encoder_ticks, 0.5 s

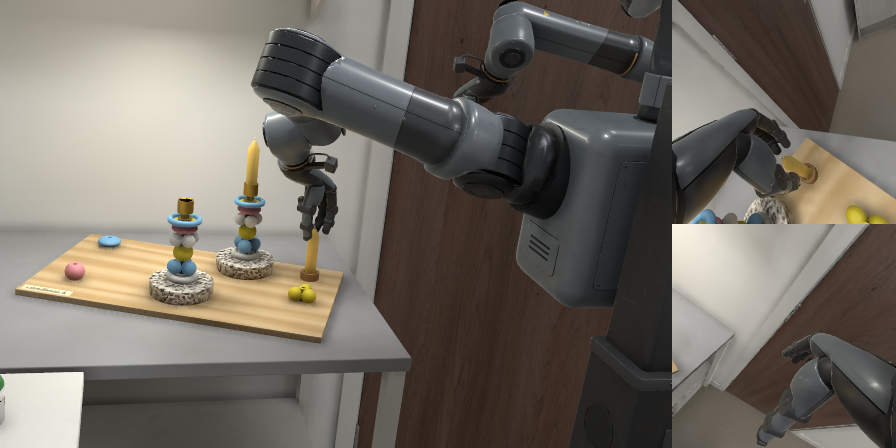R joints 101 38 -65 96 -110 93 -103, 498 86 1091, 0 0 -100, 100 0 0, 96, tips 17 -13 122, 29 106 123, 6 107 125, -18 107 121. L joints 61 112 -77 125 117 -33 -26, 477 357 913, -2 -1 -100, -76 65 1, 38, tips 17 -19 124, 26 -74 125, 6 -74 124, -13 -41 67. Torso joints 607. Base. Camera -884 686 1382, 92 -25 -31, -22 -97 11
3192,2479,1303,3138,800,3101,881,96,17,-13,122,29,106,123,6,107,125,-18,107,121,2746,3324,1173,3467,3374,1668,1752,38,17,-19,124,26,-74,125,6,-74,124,-13,-41,67,607,0,0,2048

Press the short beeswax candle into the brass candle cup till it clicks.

3192,2479,1303,3137,800,3101,880,96,17,-13,122,29,106,124,6,107,125,-18,107,121,2720,3300,1157,3459,3344,1705,1754,38,17,-19,124,26,-73,125,6,-74,124,-13,-41,67,607,0,0,2048
